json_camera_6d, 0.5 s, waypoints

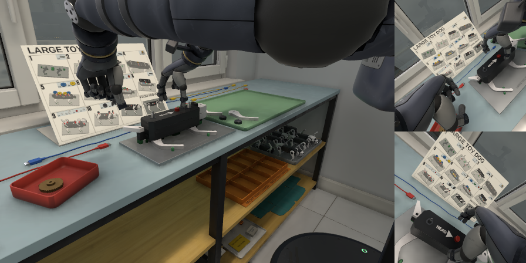R -74 -94 741, -6 91 42, -74 -32 59, 72, tips 15 3 124, 24 90 125, 6 91 126, -10 40 65, -22 40 59. L -173 -52 536, 12 88 45, 54 32 -78, 12, tips 18 -28 107, 18 -66 108, 7 -43 74, -10 -40 66, -21 -39 60. Base. Camera 1024, 2 -93 -37
{"right": {"position": [-0.074, -0.094, 0.741], "rotation": [-0.674, 0.273, -0.686, -0.736, -0.323, 0.595], "gripper": 0.072, "thumb": [0.015, 0.003, 0.124], "index": [0.024, 0.090, 0.125], "middle": [0.006, 0.091, 0.126], "ring": [-0.010, 0.040, 0.065], "little": [-0.022, 0.040, 0.059]}, "left": {"position": [-0.173, -0.052, 0.536], "rotation": [0.836, -0.338, 0.433, 0.535, 0.323, -0.780], "gripper": 0.012, "thumb": [0.018, -0.028, 0.107], "index": [0.018, -0.066, 0.108], "middle": [0.007, -0.043, 0.074], "ring": [-0.010, -0.040, 0.066], "little": [-0.021, -0.039, 0.060]}, "base": [0.000, 0.000, 0.000]}

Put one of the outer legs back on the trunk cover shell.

{"right": {"position": [-0.060, -0.127, 0.769], "rotation": [-0.566, 0.313, -0.763, -0.823, -0.275, 0.497], "gripper": 0.058, "thumb": [0.015, 0.012, 0.124], "index": [0.024, 0.083, 0.125], "middle": [0.006, 0.083, 0.126], "ring": [-0.010, 0.040, 0.066], "little": [-0.022, 0.039, 0.060]}, "left": {"position": [-0.173, -0.052, 0.536], "rotation": [0.836, -0.337, 0.433, 0.535, 0.323, -0.780], "gripper": 0.012, "thumb": [0.018, -0.028, 0.107], "index": [0.017, -0.066, 0.108], "middle": [0.007, -0.043, 0.075], "ring": [-0.010, -0.040, 0.066], "little": [-0.021, -0.039, 0.059]}, "base": [0.000, 0.000, 0.000]}
